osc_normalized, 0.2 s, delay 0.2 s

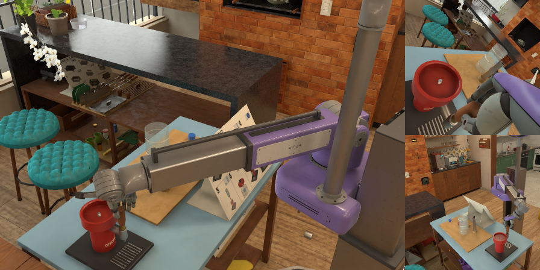R 406 627 221, 0 0 -100, 69 -72 0, 20, tips 17 32 121, 21 66 122, 4 67 123, -12 63 120, -28 64 107. Base. Camera -422 1083 1096, 60 -59 -54, -70 -72 1

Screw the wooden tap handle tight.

[-0.004, -0.002, 0.000, -0.006, 0.011, 0.364, 0.56, 0.006, -0.072, 0.022, 0.000, 0.050, 0.010, -0.001, 0.037, 0.010, 0.000, 0.000, 0.000, 0.000, 0.000, 0.000, 0.000, 0.000, 0.000]
